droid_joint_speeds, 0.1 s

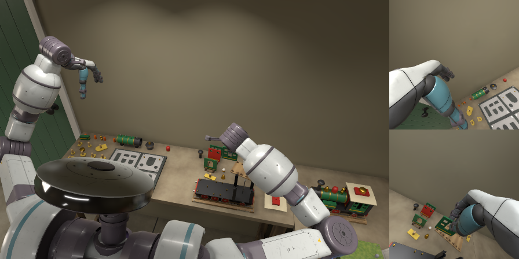R joints 91 62 -48 129 50 -90 59, 676 -271 273, 16 -1 -99, 98 -10 16, 0, tips 21 49 153, 34 68 155, 9 69 154. L joints 105 52 -30 99 64 -109 27, 728 394 475, 0 0 -100, -100 0 0, 119, tips 22 14 152, 33 -129 154, 9 -130 154. Torso joints 441. Base. Camera -211 -284 1115, 75 15 -64, 21 -98 1

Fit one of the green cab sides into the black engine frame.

[-0.28, 0.71, 0.18, 0.40, 0.27, 0.39, 0.07, 1.00, 0.000, 0.000, 0.000, 0.000, 0.000, 0.000, 0.000, 0.000, 0.000, -0.02, 0.00, 0.00, 0.00, 0.00, 0.01, 0.00, 0.00, 0.000, 0.000, 0.000, 0.000, 0.000, 0.000, 0.000, 0.000, 0.000, 0.004, 0.000, 0.000, 0.00]
